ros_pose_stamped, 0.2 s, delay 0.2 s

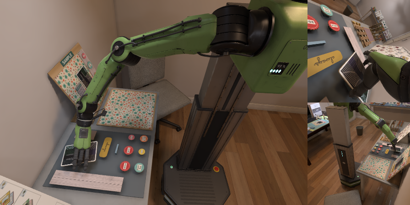R 153 -676 57, 4 -38 -93, 96 26 -7, 96, tips 15 1 124, 27 143 97, 4 112 127, -15 134 108. Base. Camera 540 -365 761, -72 1 -69, -3 100 4
pose: {position: {x: 0.1525, y: -0.6758, z: 0.0571}, orientation: {x: 0.592, y: 0.783, z: -0.142, w: 0.130}}
gripper: {position: 0.0960}
thumb: {thumb_x: 0.0150, thumb_y: 0.0009, thumb_z: 0.1240}
index: {index_x: 0.0268, index_y: 0.1431, index_z: 0.0972}
middle: {middle_x: 0.0036, middle_y: 0.1116, middle_z: 0.1269}
ring: {ring_x: -0.0154, ring_y: 0.1337, ring_z: 0.1083}
base: {forward: 0.0000, left: 0.0000, turn_left: 0.000}

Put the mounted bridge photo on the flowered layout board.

pose: {position: {x: 0.1598, y: -0.6317, z: 0.0643}, orientation: {x: 0.475, y: 0.861, z: -0.108, w: 0.145}}
thumb: {thumb_x: 0.0152, thumb_y: 0.0058, thumb_z: 0.1245}
index: {index_x: 0.0269, index_y: 0.1440, index_z: 0.0964}
middle: {middle_x: 0.0039, middle_y: 0.1045, middle_z: 0.1281}
ring: {ring_x: -0.0154, ring_y: 0.1337, ring_z: 0.1084}
